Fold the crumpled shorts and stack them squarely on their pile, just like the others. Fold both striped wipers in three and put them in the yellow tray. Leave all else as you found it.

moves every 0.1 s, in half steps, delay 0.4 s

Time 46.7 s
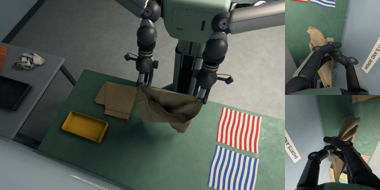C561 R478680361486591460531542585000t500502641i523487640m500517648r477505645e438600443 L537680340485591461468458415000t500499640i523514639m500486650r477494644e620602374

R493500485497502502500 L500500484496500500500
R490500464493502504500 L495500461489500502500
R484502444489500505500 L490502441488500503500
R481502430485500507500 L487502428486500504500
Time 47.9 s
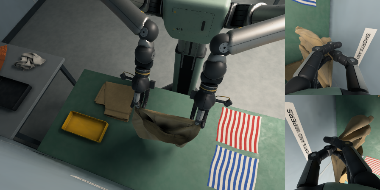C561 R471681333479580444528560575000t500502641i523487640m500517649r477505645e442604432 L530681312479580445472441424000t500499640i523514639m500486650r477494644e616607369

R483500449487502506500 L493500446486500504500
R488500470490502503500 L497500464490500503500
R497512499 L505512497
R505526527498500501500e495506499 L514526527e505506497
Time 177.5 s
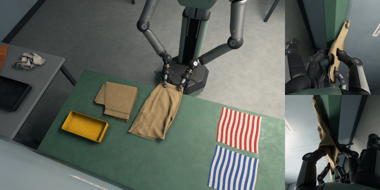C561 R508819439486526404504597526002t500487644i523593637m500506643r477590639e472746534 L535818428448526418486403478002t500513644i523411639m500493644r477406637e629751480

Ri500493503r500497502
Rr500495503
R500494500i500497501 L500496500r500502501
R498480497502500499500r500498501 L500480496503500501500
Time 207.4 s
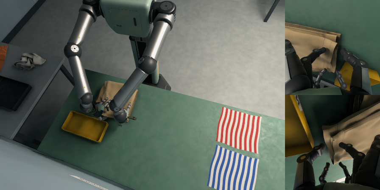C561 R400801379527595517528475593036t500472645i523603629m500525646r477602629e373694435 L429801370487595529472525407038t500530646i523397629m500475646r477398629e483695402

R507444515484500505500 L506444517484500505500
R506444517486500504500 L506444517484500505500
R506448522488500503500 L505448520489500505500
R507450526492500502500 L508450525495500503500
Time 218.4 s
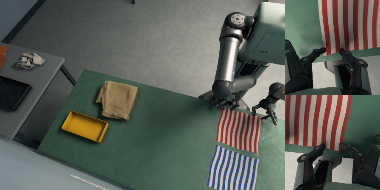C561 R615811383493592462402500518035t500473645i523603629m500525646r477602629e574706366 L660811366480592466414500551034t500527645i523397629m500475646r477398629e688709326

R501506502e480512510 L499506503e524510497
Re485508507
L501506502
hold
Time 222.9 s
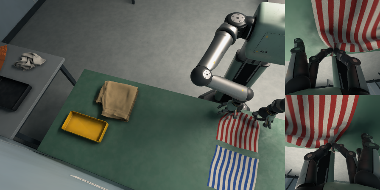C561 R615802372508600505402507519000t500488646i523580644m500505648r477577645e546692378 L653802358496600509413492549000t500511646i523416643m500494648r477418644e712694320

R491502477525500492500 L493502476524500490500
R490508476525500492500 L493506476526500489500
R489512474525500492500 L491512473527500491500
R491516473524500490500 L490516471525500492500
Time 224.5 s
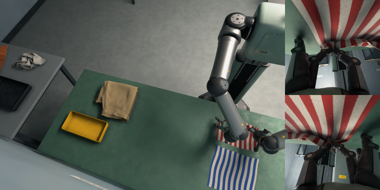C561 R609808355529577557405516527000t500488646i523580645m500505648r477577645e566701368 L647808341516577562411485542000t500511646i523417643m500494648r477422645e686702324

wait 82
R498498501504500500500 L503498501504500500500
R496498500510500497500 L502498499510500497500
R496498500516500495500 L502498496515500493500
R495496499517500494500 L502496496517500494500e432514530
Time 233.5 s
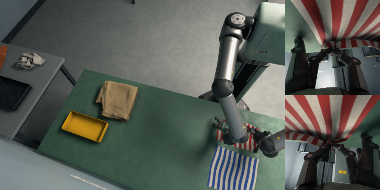C561 R608808355531571563405516528000t500488646i523580645m500505648r477577645e572703366 L647808340518571568410484541000t500511646i523417643m500494648r477422645e679704327

hold
hold
hold
hold
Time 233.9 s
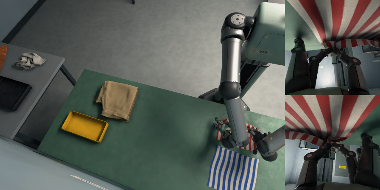C561 R607807354532566567406516529000t500488646i523580645m500505648r477577645e581705364 L647807339519566572410483540000t500511646i523417643m500494648r477422645e671706331

R501498506 L503498505
hold
L503498505
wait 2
R498498504 L503498501i500497498
R495496503t500511495i500503498m500483491r500504498 L504496500t500489494m500517490r500496498
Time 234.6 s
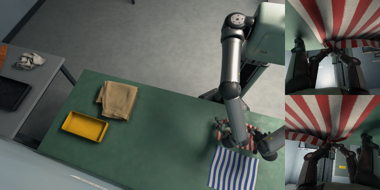C561 R607808354532567567406516529000t500488646i523580645m500505648r477577645e581705364 L647808339520566572410484540000t500511646i523417643m500494648r477422645e671706331

R497496502t500499498i500512493m500500497r500512494 L504496500t500501498i500490494m500501496r500487493
R497496502t500488499i500515491m500516499r500519489 L504496500t500513499i500483487m500485499r500482489
R497498502t500485500i500517488m500520500 L503498498t500516500i500484489m500481500r500483489
R496498500t500486500i500512491m500519500r500513491 L503498498t500515501m500481501r500488491
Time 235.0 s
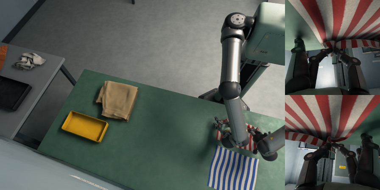C561 R607808354532567567406516529000t500488646i523580645m500505648r477577645e581705364 L647808339520566572410484540000t500511646i523417644m500494648r477422645e671706331

R497496502t500492500i500509493m500510500r500509493 L503496501t500508500m500490500r500492494
R497496502t500497500m500503500 L504496500t500503500i500494495m500497500r500495496
R497496502 L504496500
R497498502 L504496500
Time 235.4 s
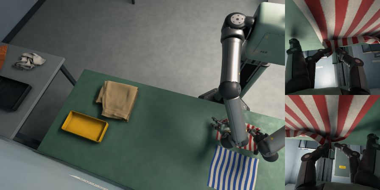C561 R606807353532567567406516529018t500481645i523594636m500516646r477593636e581705364 L648807338520566572410484540018t500519645i523406637m500484646r477406636e671706331

Li500499499
L502498503
hold
hold
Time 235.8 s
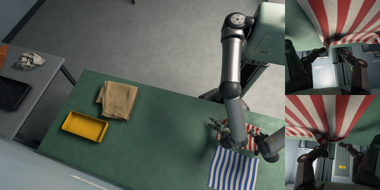C561 R605807353532566567406516529034t500473645i523602629m500525647r477602630e581705364 L648807337520566572410484540034t500527645i523398630m500475647r477398630e671705331

R494492490497500502500 L498494489496500500500
R486488473490500503500 L492488472490500503500
R482484459484500505500 L487484459485500507500
R479484454481500507500 L484486451481498507500
R481488458481506511500 L485490453478494502500
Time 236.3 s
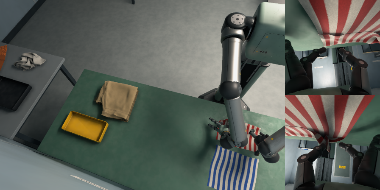C561 R605807353532567567406516529034t500473645i523602630m500525647r477602629e582705364 L648807336520567572410484540034t500527645i523398629m500475647r477398629e671705331

R483494461483514515500 L487494459477488500500
R484498465484518517500 L488498465477482497500
R486498469485518518500 L490500469479482496500
R489500474487518517500 L491500473479482496500
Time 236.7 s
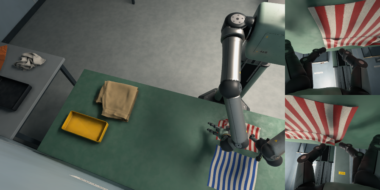C561 R600804343529575559405515527034t500473645i523602630m500525647r477602629e580701363 L645805326516575564410485541034t500527645i523397629m500475647r477398629e671702330

R489502478486518516500 L491502477479482496500
R493504488488516514500 L493502485479484496500
R496504493489512513500 L496504493482486497500
R499504498490510511500 L499504498487490498500
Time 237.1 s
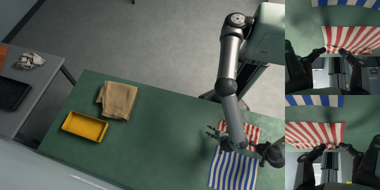C561 R597804334525585547408507538034t500473645i523602630m500525647r477602629e574698364 L642805317511585552405493531034t500527645i523397629m500475647r477398629e676699327

R500502500493508507500 L501504502490492499500
L499500503
R501500502498502501500
hold
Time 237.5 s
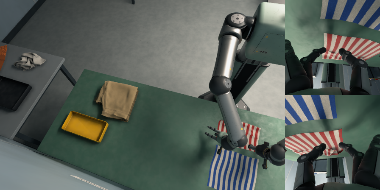C561 R595806331521591537412501548034t500473645i523602630m500525647r477602629e568697366 L640806314508591541402499521034t500527645i523397629m500475647r477398629e683697324

hold
R499496510500504500500t500502500m500498500
R498492515498512501500t500501500m500499500
R496488521498518504500t500508498i500499501m500488497r500498502
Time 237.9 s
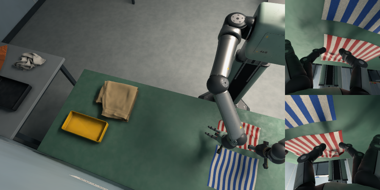C561 R595806330520592534414500551034t500473645i523602630m500525647r477602629e565697367 L640807314507592538402500518034t500527645i523397629m500475647r477398629e686697324

R495486526496520505500t500501500i500500499m500499500r500500499
R498488532496524505500t500503499m500496499
R502490534496526505500t500511497i500499501m500485495r500498502e448508534
R506494536495526503500t500500501i500503497m500501501r500502498
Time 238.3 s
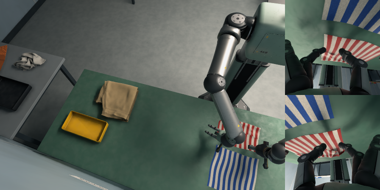C561 R595806332521593532417500556032t500474645i523602630m500524647r477602629e562696369 L640807314507592539402500518034t500527645i523397629m500475647r477398629e686697324

R507496538493526504500i500503497m500505502
R508498540494526506500i500504496r500504496
R512500542496526505500i500503498
R514502543498524504500t500499500
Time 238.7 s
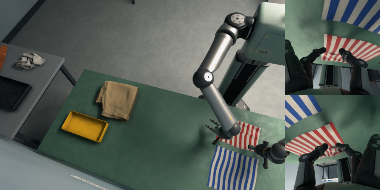C561 R594803338522594525429499570013t500481643i523599633m500512644r477599633e550696376 L640806314507592538402500518034t500527645i523397629m500475647r477398629e686697324

R515504540497522502500i500504497
R513504532497516502500i500502498
R508504525497512502500
R506500513i500501499
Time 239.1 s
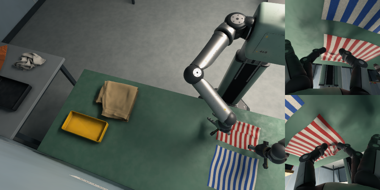C561 R596804346523596517444499583025t500478645i523600631m500520647r477599632e540698384 L640806314507592538402500518034t500527645i523397629m500475647r477398629e685697324

hold
hold
hold
hold
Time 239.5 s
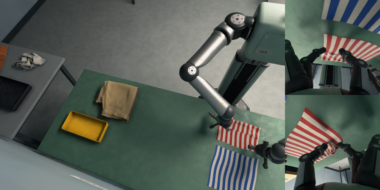C561 R598805352523597512454500589025t500478645i523601631m500521647r477599632e535700389 L640806314507592538402500518034t500527645i523397629m500475647r477398629e685697324

hold
R503500501
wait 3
R505502504t500501500i500501499m500498500r500503497
R509506506t500505499i500499500m500492498r500502498
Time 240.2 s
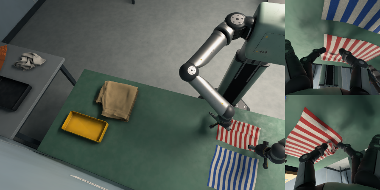C561 R598805352523597512454500589025t500478645i523602630m500521647r477599632e535700390 L640806314507592538402500518034t500527645i523397629m500475647r477398629e685697324

R513510511t500501500i500501499m500499500r500503497
R517514516t500504499m500495498
R519516516t500500501i500503498m500503501
R518516515i500504496
R513512511i500502498
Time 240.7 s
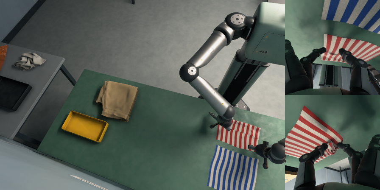C561 R599806353523597512453500589022t500478645i523601631m500518646r477599633e535701389 L640806314507592538402500518034t500527645i523397629m500475647r477398629e685697324

R510508508t500499500
hold
hold
hold
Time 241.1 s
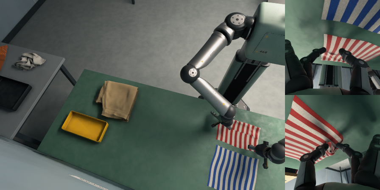C561 R603809355523597512454500589020t500480645i523601630m500518646r477598633e536703389 L640806314507592538402500518034t500527645i523397629m500475647r477398629e685697324

R501498502t500504500m500496500
Rt500505500m500495500
Rt500505500m500495500
Rt500505500m500495500
Rt500505500m500495500
Rt500505500m500495500
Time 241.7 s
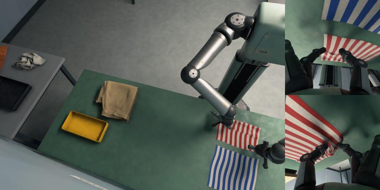C561 R604810356523597512454500589021t500480645i523603629m500518647r477598633e537704389 L640806314507592538402500518034t500527645i523397629m500475647r477398629e685697324

Rt500505500m500495500
Rt500505500m500495500
Rt500505500m500494500
Rt500505500m500494500
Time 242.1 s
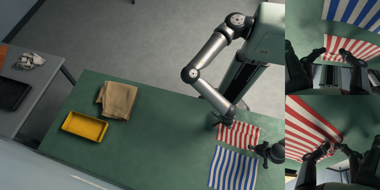C561 R604810356523597512454500589009t500486645i523603629m500512647r477598633e537704389 L640806314507592538402500518034t500527645i523397629m500475647r477398629e685697324

Rt500506499m500493499
Rt500507499
Rt500507497m500489495
Rt500517491i500495504m500473484r500501499
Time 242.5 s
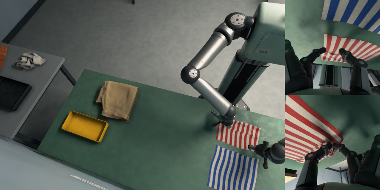C561 R604810356523597512454500589000t500490646i523603629m500507648r477598633e537704389 L640806314507592538402500518034t500527645i523397629m500475647r477398629e685697324

Rt500526484i500494505m500460472r500498501
Rt500529481i500494505m500457467r500495504
Ri500494505m500458469r500495504
Rt500526483i500494505m500457467r500497502
R503498501500500500500t500525484i500493505r500498502
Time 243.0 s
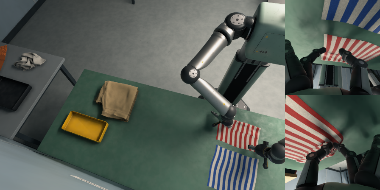C561 R604810356523597512453501589000t500492646i523600631m500506648r477598634e537704389 L640806314507592538402500518034t500527645i523397629m500475647r477398629e685697324

R504498502i500493504r500498501
Ri500495503r500498501
Ri500494504
R501498502i500493504
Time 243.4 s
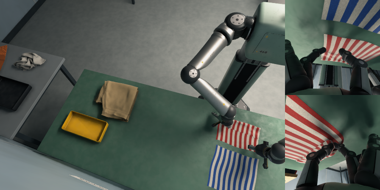C561 R604810356523597512454501589000t500496644i523593637m500507648r477591639e537704389 L640807314507592539402500518034t500527645i523397629m500475647r477398629e685697324

Ri500495503
Ri500498501
Ri500499500
hold
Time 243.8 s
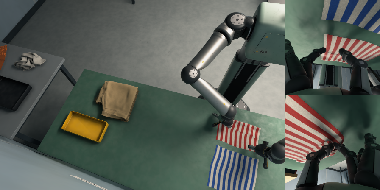C561 R604810356523597512454500589000t500496644i523586642m500507648r477585643e537704389 L640806314507592538402500518034t500527645i523397629m500475647r477398629e685697324

Ri500498501
Ri500497501
R498498501500496500500
R497498499500492500500
R493496497502486499500i500499500
R491496496502482499500
R489496493502478499500
R490498495502474499500
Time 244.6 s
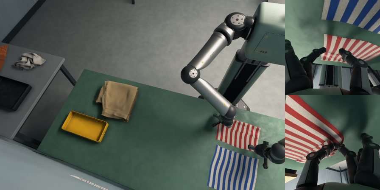C561 R604810356523597512453500588000t500496644i523579645m500507648r477584643e537704389 L640806314507592538402500518034t500527645i523397629m500475647r477398629e685697324

R489498493502474496500
R489498493502474496500
R491498494502474499500
R493500493502474499500
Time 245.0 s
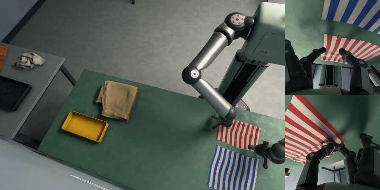C561 R602810355522596516442500581000t500496644i523578645m500507648r477584643e538703387 L640806314507592538402500518034t500527645i523397629m500475647r477398629e685697324

R493502493503474498500
R491502494503474498500
R493502493503476498500
R494502494503478498500
